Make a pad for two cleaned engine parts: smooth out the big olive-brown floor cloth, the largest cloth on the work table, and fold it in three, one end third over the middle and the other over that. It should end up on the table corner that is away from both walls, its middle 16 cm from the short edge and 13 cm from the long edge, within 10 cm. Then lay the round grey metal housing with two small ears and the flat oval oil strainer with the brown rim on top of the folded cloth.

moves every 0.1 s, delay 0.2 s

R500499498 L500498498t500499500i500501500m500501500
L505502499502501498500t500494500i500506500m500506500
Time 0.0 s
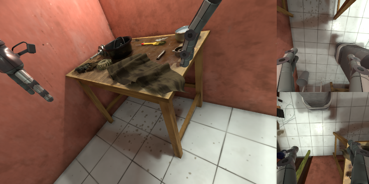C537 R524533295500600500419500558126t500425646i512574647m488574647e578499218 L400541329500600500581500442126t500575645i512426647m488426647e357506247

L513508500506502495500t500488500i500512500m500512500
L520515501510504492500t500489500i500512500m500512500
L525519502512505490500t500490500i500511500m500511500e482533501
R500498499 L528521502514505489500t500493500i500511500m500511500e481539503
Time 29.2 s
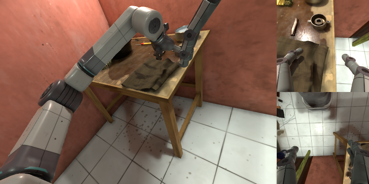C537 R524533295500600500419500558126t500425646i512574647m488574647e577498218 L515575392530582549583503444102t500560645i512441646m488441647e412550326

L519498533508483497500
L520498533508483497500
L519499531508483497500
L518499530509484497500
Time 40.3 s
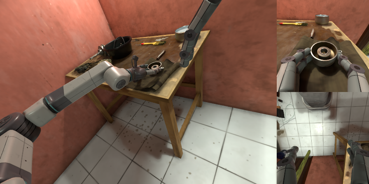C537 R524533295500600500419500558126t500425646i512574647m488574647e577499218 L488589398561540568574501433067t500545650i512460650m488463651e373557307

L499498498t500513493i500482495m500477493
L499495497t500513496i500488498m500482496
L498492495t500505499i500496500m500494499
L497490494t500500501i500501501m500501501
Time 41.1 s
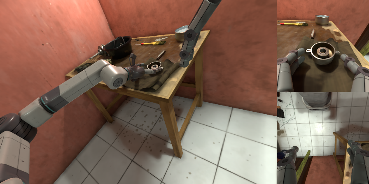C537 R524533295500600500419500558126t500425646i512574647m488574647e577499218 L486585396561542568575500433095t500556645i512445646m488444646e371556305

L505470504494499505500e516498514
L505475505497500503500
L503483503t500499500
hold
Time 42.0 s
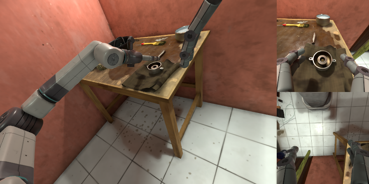C537 R524533295500600500419500558126t500425646i512574647m488574647e577499218 L487572398556553564576500435093t500556645i512445646m488445647e376554310

L513502527498498507500t500490500i500513500m500512500
L514503531498497507500i500513500m500512500
L514503533498497508500t500496500i500512500m500512500
L514504534498497508500t500495500i500511500m500512500
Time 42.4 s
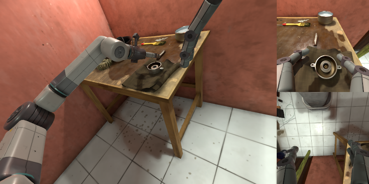C537 R524533295500600500419500558126t500425646i512574647m488574647e578499218 L491573407550558564577504437069t500545646i512459646m488458647e384556315

R500498498 L515503534498497508500t500492500i500505500m500505500
L515504535498497508500t500488500i500504500m500505500
L514503532498497508500t500497500
L512503529498497507500t500489498i500511498m500512498
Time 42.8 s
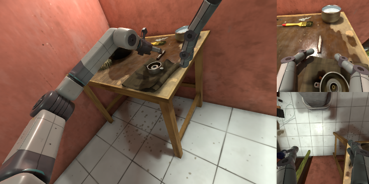C537 R524533295500600500419500558126t500425646i512574647m488574647e577499218 L497576422540566563579510439052t500538646i512469646m488469647e401556323

L510501524499497506500t500496500i500501500m500501500
L508500519500498505500t500492499i500504500m500505499
L506500514500498504500t500501501i500496501m500496501
L504500509
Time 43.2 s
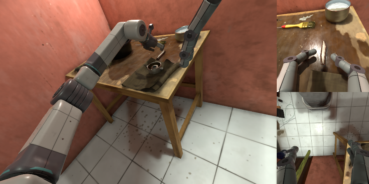C537 R524533295500600500419500558126t500425646i512574647m488574647e577498218 L502578434531572562580516442037t500529645i512475646m488475646e420553327

L502499504500499501500
Lt500501500m500498500
hold
hold
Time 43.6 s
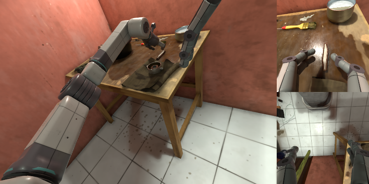C537 R524533295500600500419500558126t500425646i512574647m488574647e577498218 L503579438528573562580518443040t500530646i512472646m488472647e429551328

hold
hold
hold
L500497497
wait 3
L501503500500501500500
L503511503500502500500
L504519505500502500500
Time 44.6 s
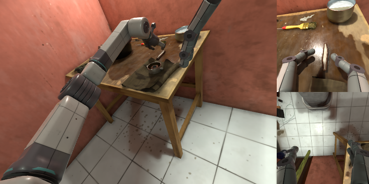C537 R524533295500600500419500558126t500425646i512574647m488574647e577498218 L503579438528573562580518443041t500530645i512472646m488471647e429551328

L504520504500502500500
L503518502
L501515500501501500500
L500510499
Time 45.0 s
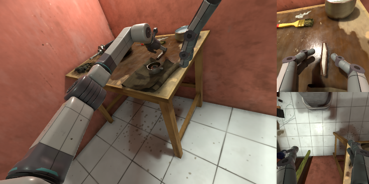C537 R524533295500600500419500558126t500425646i512574647m488574647e577498218 L505588441530573561578518440041t500530645i512472646m488471647e433553327

L499504498
L499501498
hold
hold
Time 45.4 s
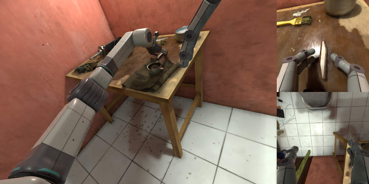C537 R524533295500600500419500558126t500425646i512574647m488574647e577499218 L506591442530573562578518440040t500529645i512472646m488471647e434556328

hold
hold
L499500498
Lt500502501
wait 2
Lt500496500i500505500m500505500
Lt500495500
Li500505500m500505500
Lt500495500i500505500m500505500
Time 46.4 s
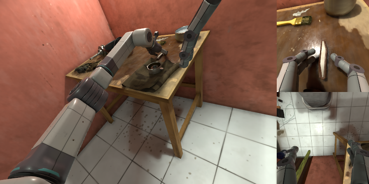C537 R524533295500600500419500558126t500425646i512574647m488574647e577499218 L506591442531573561578518440037t500528645i512474647m488474647e434556328

Lt500495500i500505500m500505500
Lt500495500i500505500m500505500
Lt500495500i500505500m500505500
Lt500496500i500505500m500505500
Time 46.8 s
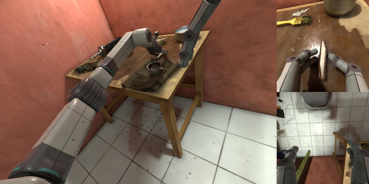C537 R524533295500600500419500558126t500425646i512574647m488574647e577499218 L506591441530573561578518440025t500522645i512480646m488479647e434556328

L499499498t500496500i500505500m500505500
Lt500496500i500505500m500506500
Lt500495500i500505500m500506499
Lt500495500i500505500m500507499
